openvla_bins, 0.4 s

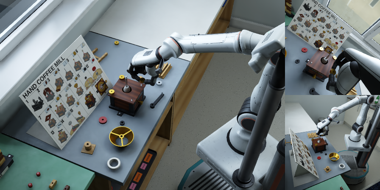R 0 -59 1760, -1 67 74, -88 -36 31, 8, tips 24 45 154, 25 85 156, 9 64 90, -15 61 80, -32 59 72. Base. Camera 1389, -1 -67 -74

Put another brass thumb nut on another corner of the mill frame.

125 128 134 129 127 126 0 128 128 128 128 128 128 128 128 128 128 128 128 128 128 128 128 128 128
